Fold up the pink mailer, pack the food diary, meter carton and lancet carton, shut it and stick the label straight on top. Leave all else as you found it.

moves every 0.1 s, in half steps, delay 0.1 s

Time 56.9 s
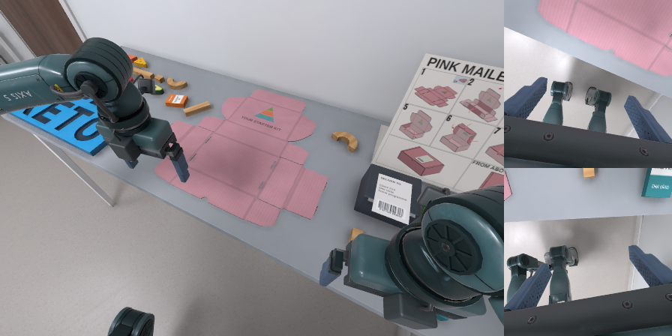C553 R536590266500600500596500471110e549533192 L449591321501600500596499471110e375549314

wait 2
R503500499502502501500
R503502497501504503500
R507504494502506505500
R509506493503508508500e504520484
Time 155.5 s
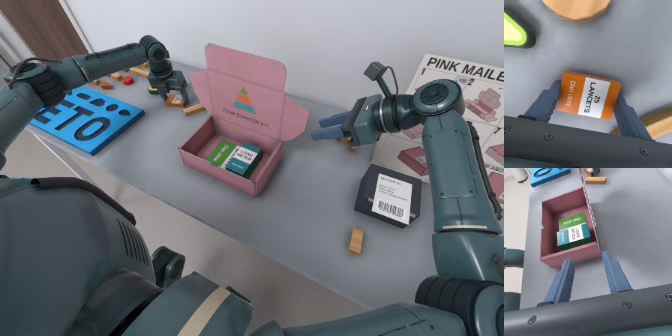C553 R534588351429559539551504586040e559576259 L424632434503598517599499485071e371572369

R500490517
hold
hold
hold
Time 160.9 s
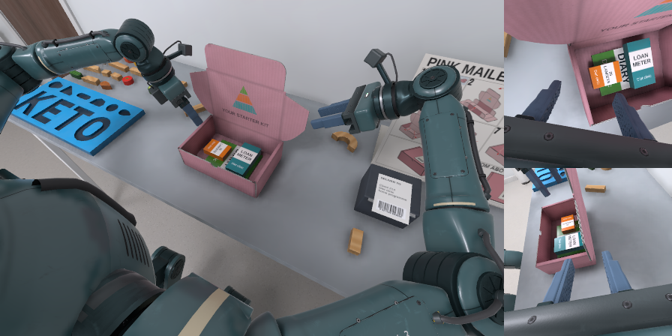C553 R534586355428558538549504587040e558575265 L452600378535593507547489413074e358564367

L424500535505548483500
L425500533505550483496
L427494538505550483500
L440486543505550483496
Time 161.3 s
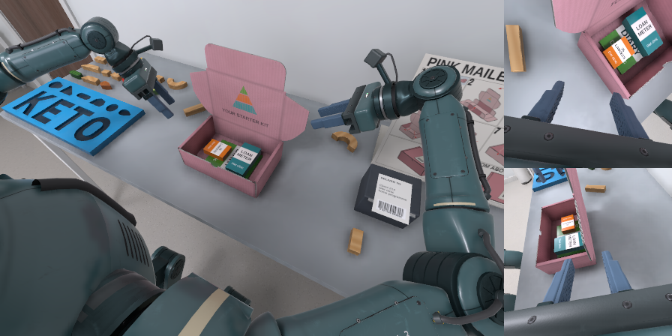C553 R534586355428558538549504587040e558575265 L437600384547588496516487402066e344568361

L482470547505550483500e509496506
L529454548505550483496
L557446542505550483500
L564450534505548483496
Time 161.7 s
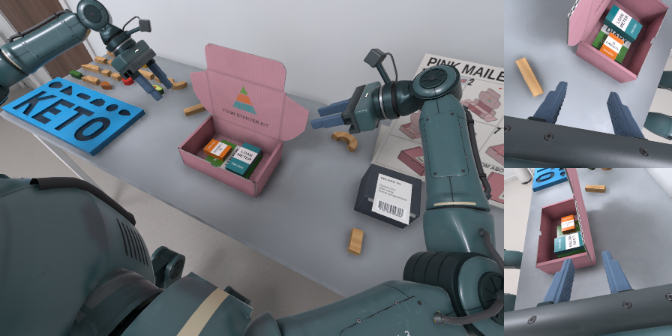C553 R534586355428558538549504587040e558574264 L438591395555581477472492404058e350567364

L561452530505538487500
L554460527504526491496
L541468522502514494500
L528480517501504498496
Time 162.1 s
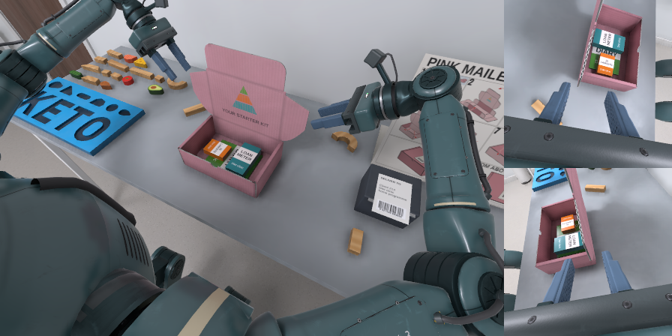C553 R534586355428558538549504587040e558574264 L449582401555577466451496413050e368564369

L514488508
L504498501500498500496
L499500502
hold
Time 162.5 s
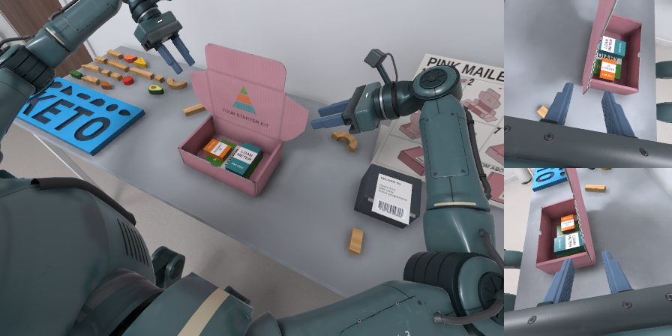C553 R534586355428558538549504587040e558574264 L451580402555577467452496413042e371563370

R497502501 L503502499
R484512507 L516514491
R471524514501502498500 L530528484
R465532518 L534538479500502500500
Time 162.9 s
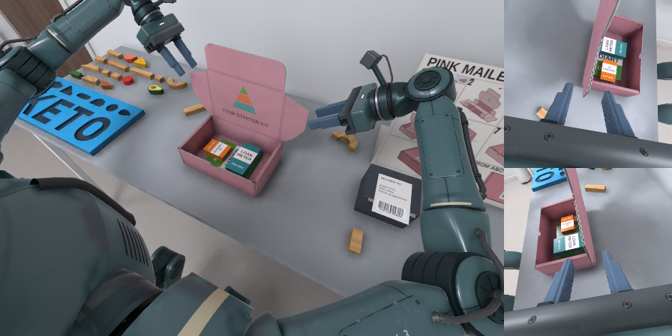C553 R530588357429559539550503587040e557576265 L454583400555577467452497412042e372565370

R465532518 L532540478
R464530520498500499500 L531540480e504516500
R467526519 L528538483e503512499
R480516512 L517522489
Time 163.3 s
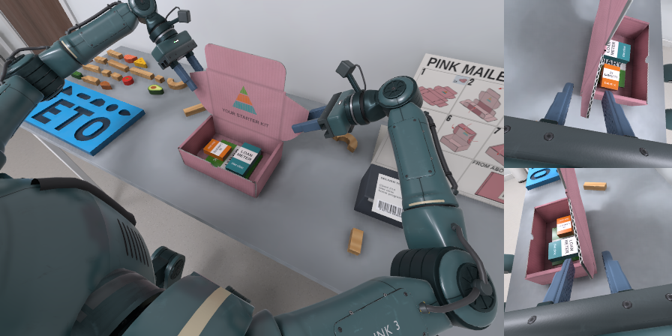C553 R523595361429559538550504587040e556579268 L461592396555577466451497413042e373569370

hold
L500500500
R501500498500500500460 L499500502500500500460
L499500502500500500460
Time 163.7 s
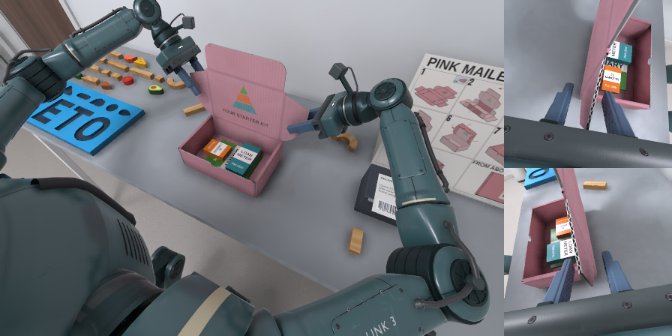C553 R522596362429559539550504586040e556579268 L462593396555577466451497413036e373569370

L500498500501500498464
hold
hold
hold
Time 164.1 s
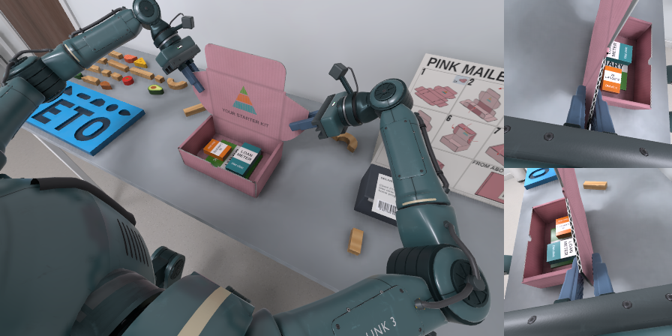C553 R522596362429559539550504587005e556579268 L462593396555576467451497413003e373569370

hold
hold
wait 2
R499500497501516498500 L499502497501486503500
R496500494501532498500 L497502492501470503500
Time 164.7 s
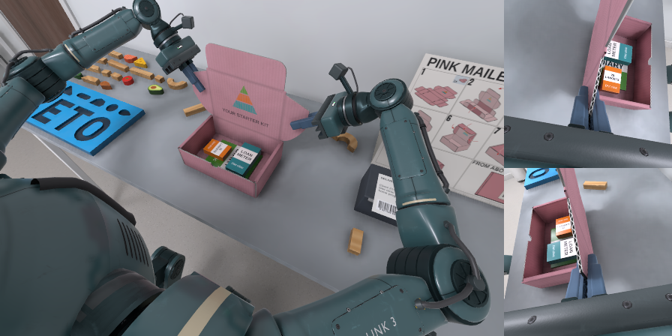C553 R522596362429559539550503587002e556579268 L462593396555576467451497413003e373569370

R495500491501538498500 L496502488501464503500
R494500493501536498500 L496502488501464503500
R494500493501536498500 L498502489501464503500
R493500495499538497500 L498502489501464503500
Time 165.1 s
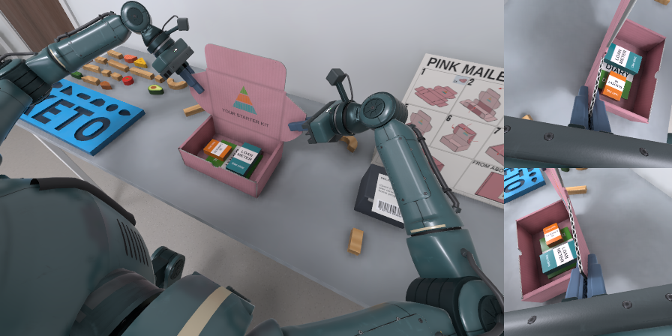C553 R521596360444560558573502568003e559579255 L461593394562577484478498403003e361570368

R496500500499538497500 L502502494501464503500e477488493
R498500506499536497500 L506500500501464503500
R498500510499536497500 L509502504501462503500
R498500510501536498500 L509502504501462503500
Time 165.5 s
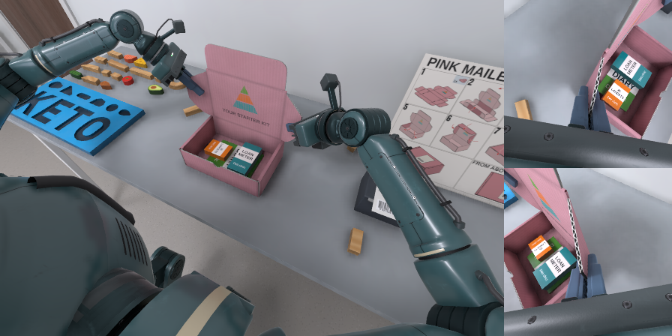C553 R520596360463560571589502545003e560575251 L462592393564577502505499400003e357568366

R496500511501536498500 L509502504501464503500
R497500514501536498500 L510502506501464503500e511486504
R496500516501536498500e498494527 L513502505501464503500e514482508
R496500516501536498500e495496535 L513502505501464503500
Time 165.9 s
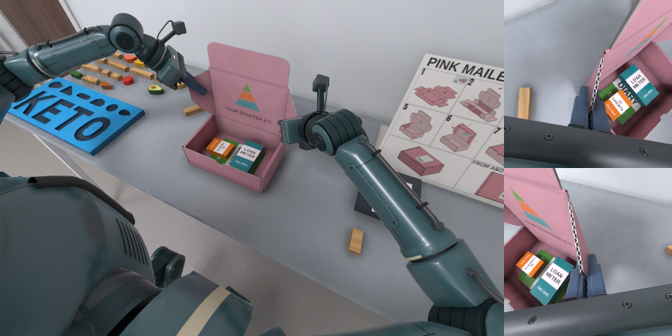C553 R519596362484560578598501519003e560575254 L463592394560577521533499406003e358565367

R496500516501534498500 L513502505499464502500
R496498516501534498500 L515502506499464502500
R495498517501536498500 L517502507501464503500
R493498519501536498500 L517502505502464501500
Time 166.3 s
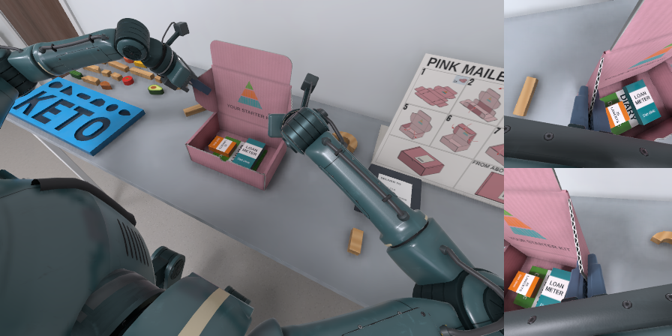C553 R519596365507560580600501491003e558576263 L466592395552577537558500419003e364563368

R493498519501534498500 L517502505502466501500
R493498519501534498500 L517502505499466502500
R493498519501532498500 L519502505499466502500
R493498519501532498500 L519502505502466501500
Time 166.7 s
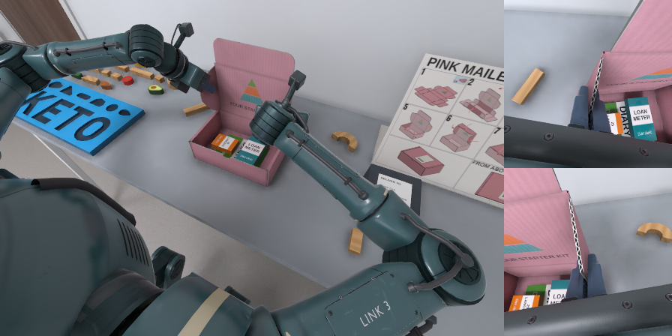C553 R518596368530560574593500463003e552578276 L468592396539577550579500438003e373562370

R493498519503532497500 L519502505503468499500e552488503
R490500515507528494500 L517504505506472496500
R489502511514518491500 L513508499514482492500
R490508505523508485500 L507512492521490489500
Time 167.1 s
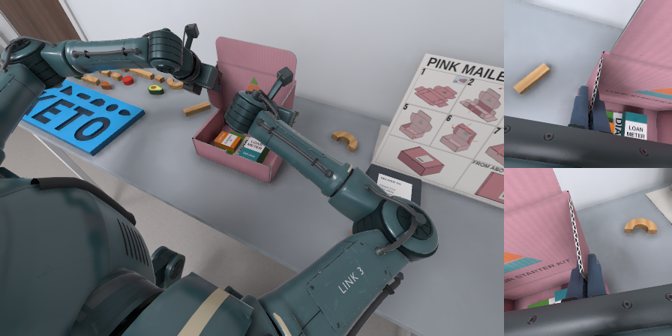C553 R518596371549556567581500441003e546579286 L471593398528574562592500460003e381561371

R489510500528502483500e496518499 L504516491527498485500
R487514499531498482500e500518494 L502520490530502484500
R489516500530496479500 L503522493530504484500
R490518498530496479500 L504524491530504484500
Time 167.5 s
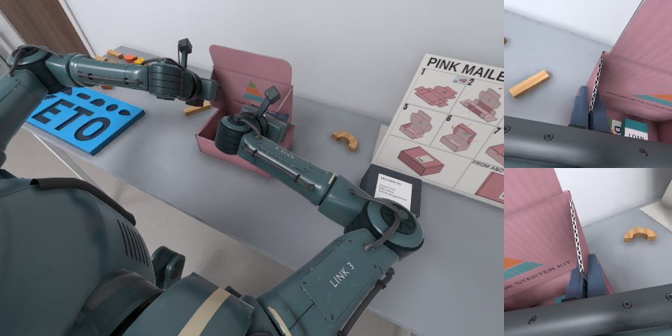C553 R518598371556537574578505438003e546583285 L470595396532557576593497463003e379565371

R487520495528494479500 L501528487530504484500e492528499
R485520490526492478500 L498528484529506486500e493530497
R487520490523490479500 L499528487526510489500
R488518493517488479500 L498526489524512494500
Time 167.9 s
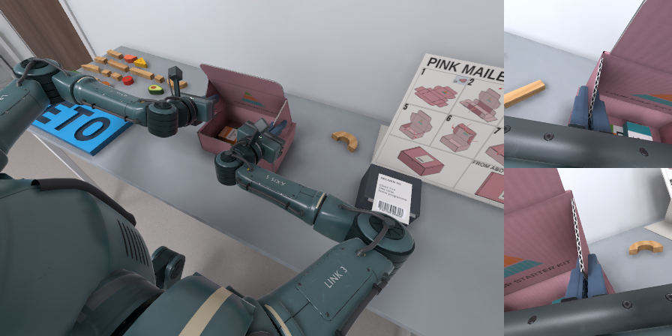C553 R517602369558506581581507441003e545590282 L469599394539529587592495460003e376573370

R493514497505484483500 L498520493516516504500
R496508500493480484500 L501512498506520511500
R495504502491484490500 L503510499502516511500
hold
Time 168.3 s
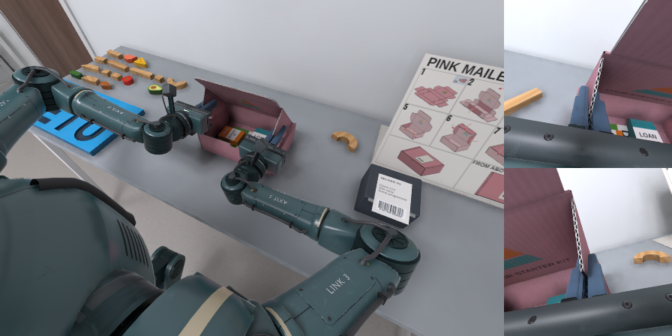C553 R517604367550496587587501450003e548589277 L467601393548519586587501451003e371574369

hold
L505510498497504503517
hold
R496502505495498496500
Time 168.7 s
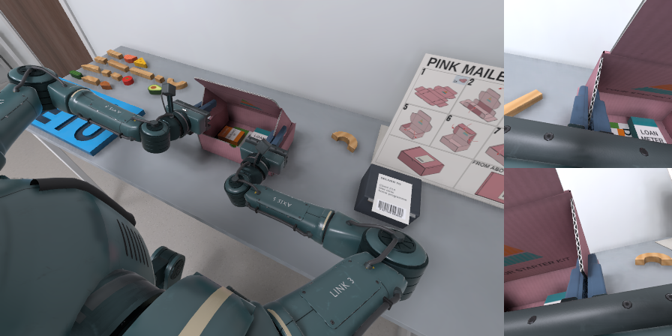C553 R516604367548496587588500452003e548589277 L468602393549520585587501450014e371574369

hold
L499498497499502504500
L490490477486498508500e501476503
L480476453473494513500
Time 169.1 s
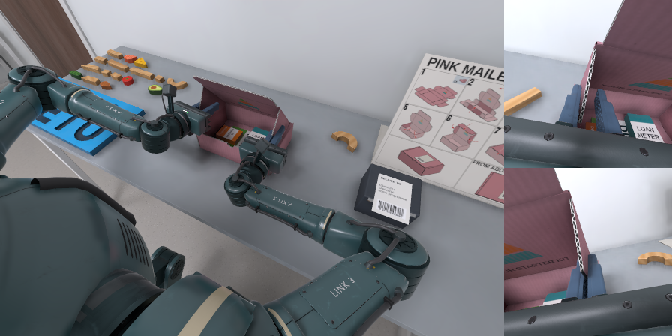C553 R515604368547497588588500453003e549589277 L467602392549523584586502449020e370572369

L472460440469498524500
L472444440473508537500
L487424445484526558500
L508404452495544580480
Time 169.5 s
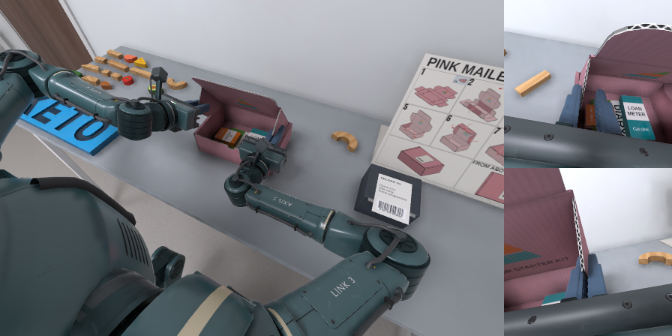C553 R515604368547497588588499453003e549589277 L462592379543550576584510446020e370558370

L523392457502558589500
L533390466505566586500
L549410489511570577500
L562440511514574568500e562446479
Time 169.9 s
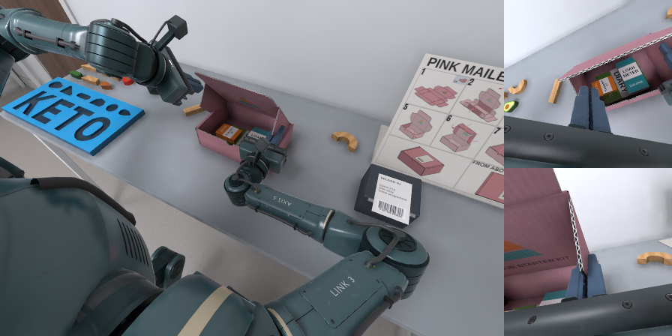C553 R516605368547498588588498453003e548589277 L466572371534571562541548422000e378540367

L560484523518572559500e553474486
L551516524520564549500
L534530518515544532500
L518528509509524516500
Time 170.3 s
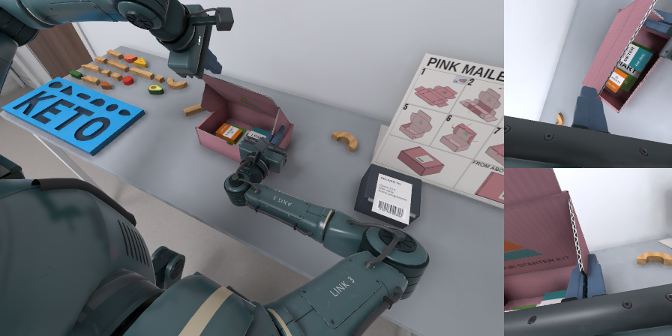C553 R516605368548498588588498452003e549589277 L480567375530579554469561427000e391534364

L507516505504510506500
L501506503502504501500
L500500500
hold
